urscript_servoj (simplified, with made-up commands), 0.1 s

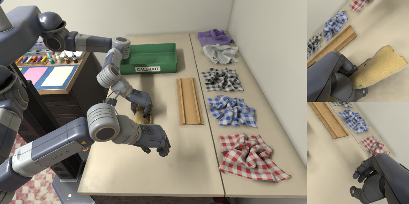R joints 65 87 -74 87 88 -68 -3, 551 -303 108, 0 0 -100, 91 42 0, 17, tips 15 31 124, 21 63 125, 4 62 126, -13 63 122, -28 64 109. L joints 2 76 -82 88 38 -92 80, 495 -77 14, 0 0 -100, -100 2 0, 6, tips 17 -24 124, 24 -47 125, 4 -44 124, -12 -53 120, -28 -51 109. Torso joints 562. Base. Camera 602 -637 641, -7 71 -70, 100 4 -7
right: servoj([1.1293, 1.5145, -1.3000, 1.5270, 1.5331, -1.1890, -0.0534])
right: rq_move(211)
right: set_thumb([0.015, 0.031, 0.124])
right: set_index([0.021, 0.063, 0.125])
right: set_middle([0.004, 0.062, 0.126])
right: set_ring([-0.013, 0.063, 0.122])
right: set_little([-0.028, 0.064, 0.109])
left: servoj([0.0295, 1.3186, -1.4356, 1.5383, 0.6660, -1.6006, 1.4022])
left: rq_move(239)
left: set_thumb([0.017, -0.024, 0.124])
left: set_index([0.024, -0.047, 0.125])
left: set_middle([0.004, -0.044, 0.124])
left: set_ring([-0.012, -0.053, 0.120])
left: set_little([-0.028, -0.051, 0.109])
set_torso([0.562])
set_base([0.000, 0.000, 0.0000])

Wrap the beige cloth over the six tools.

right: servoj([1.1284, 1.5147, -1.3001, 1.5257, 1.5332, -1.1891, -0.0538])
right: rq_move(210)
right: set_thumb([0.015, 0.030, 0.124])
right: set_little([-0.028, 0.065, 0.110])
left: servoj([0.0300, 1.3166, -1.4393, 1.5382, 0.6618, -1.5981, 1.4040])
left: rq_move(255)
left: set_thumb([0.018, -0.050, 0.117])
left: set_index([0.020, -0.036, 0.120])
left: set_middle([0.005, -0.041, 0.122])
left: set_ring([-0.012, -0.053, 0.121])
left: set_little([-0.027, -0.049, 0.109])
set_base([0.000, 0.000, 0.0002])
